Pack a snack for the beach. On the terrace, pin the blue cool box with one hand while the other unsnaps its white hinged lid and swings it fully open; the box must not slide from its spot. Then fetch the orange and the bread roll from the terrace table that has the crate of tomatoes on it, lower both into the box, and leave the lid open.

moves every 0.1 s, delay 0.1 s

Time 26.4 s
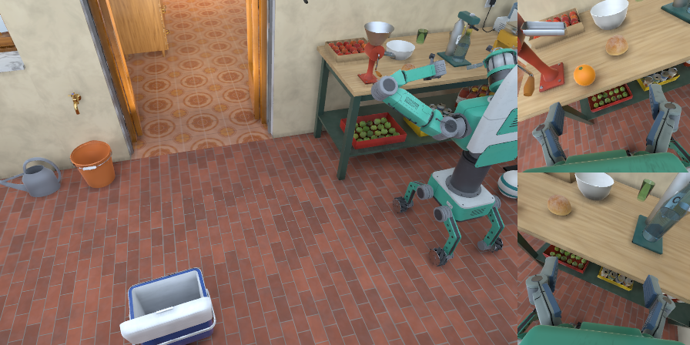C543 R819760762463557573589499545116e923728721 L727760738495557582600500505116e654737657

R466500511501495500500 L494503506499498500500
R459499513501494501500 L493504507499498500500
R455499514501493501500 L491505509498498500500
R454499515501493501500 L490505511498497499500
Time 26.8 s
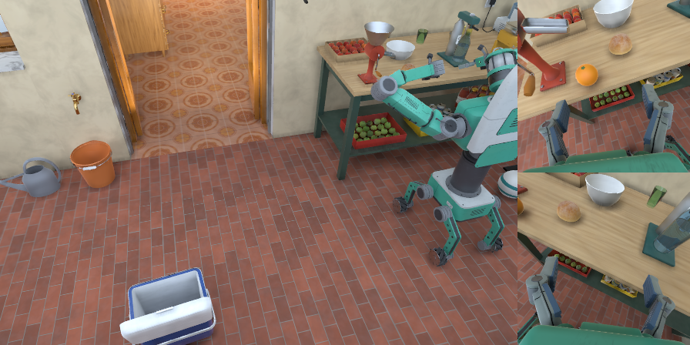C543 R803760767458557571586500552116e908723729 L725762741493558581600500508104e654738658

R453499515501493501500 L489506513498496499500
R453499515501493501500 L488508514498496500500
R454501516501493501500 L488508514498496500500
R456503517501493502500 L489507514499496500500
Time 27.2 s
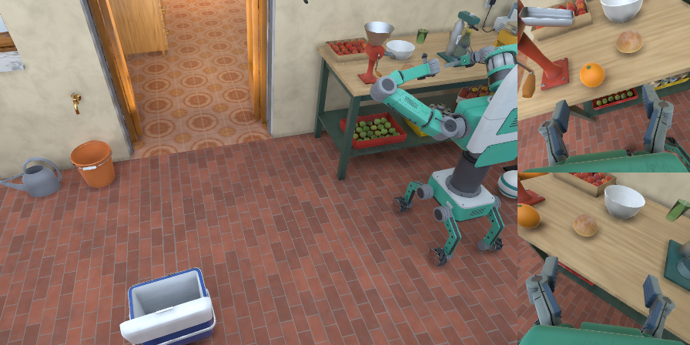C543 R782761774451556566580499560116e891722736 L719766747489561578599500514104e654739660

R460506519501494502500 L490507514499496500500
R464510521501496501500 L491508514498497500500
R468514523501497501500 L492508513498497500500
R472517524501497501500 L494507512499497500500
